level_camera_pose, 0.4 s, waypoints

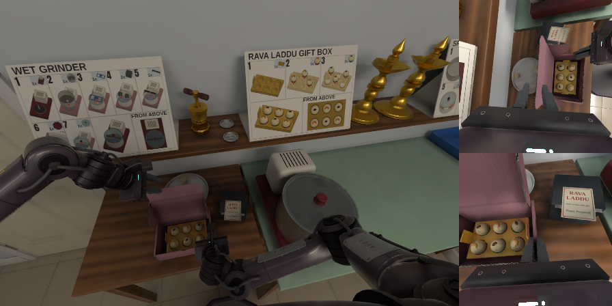R -70 731 250, -12 74 66, 98 0 18, 6. L -237 495 327, 31 87 38, 17 35 -92, 26. Base. Head -9 46. Camera 1602, 0 72 69, 100 0 0
R483683313488574566598500518006 L441624332531587538517535408026 B500500500 E500500

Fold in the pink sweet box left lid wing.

R483683313487574566598500519000 L441624333531587538517534408026
